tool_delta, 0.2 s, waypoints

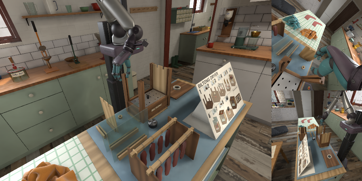R -90 294 648, -2 100 -2, -77 -3 -63, 36, tips 15 21 124, 24 72 125, 6 72 125, -10 40 66, -21 39 60. Base. Camera 597, -4 51 86, 100 8 0

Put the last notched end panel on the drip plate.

R494572515501500499501t500500500i500500500m500500500r500500500l500500500 B500500500
